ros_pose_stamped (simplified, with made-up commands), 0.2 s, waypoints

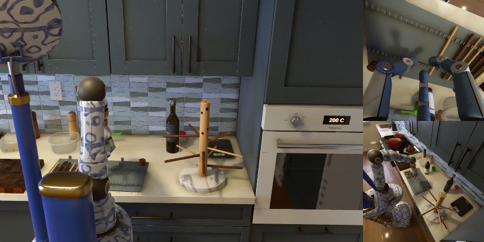R 427 72 143, 2 0 -100, 16 99 1, 23, tips 0 -20 147, 17 10 146, -16 10 147. Base. Camera -969 -372 906, 92 5 -38, 6 -100 1
pose: {position: {x: 0.4272, y: 0.0723, z: 0.1431}, orientation: {x: 0.080, y: 0.997, z: 0.002, w: 0.012}}
gripper: {position: 0.0230}
thumb: {thumb_x: 0.0000, thumb_y: -0.0202, thumb_z: 0.1470}
index: {index_x: 0.0166, index_y: 0.0097, index_z: 0.1465}
middle: {middle_x: -0.0163, middle_y: 0.0098, middle_z: 0.1466}
base: {forward: 0.0000, left: 0.0000, turn_left: 0.000}

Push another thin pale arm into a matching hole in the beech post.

pose: {position: {x: 0.4230, y: 0.1196, z: 0.1079}, orientation: {x: 0.011, y: 1.000, z: -0.001, w: 0.004}}
gripper: {position: 0.0231}
thumb: {thumb_x: 0.0000, thumb_y: -0.0203, thumb_z: 0.1471}
index: {index_x: 0.0165, index_y: 0.0101, index_z: 0.1467}
middle: {middle_x: -0.0157, middle_y: 0.0102, middle_z: 0.1460}
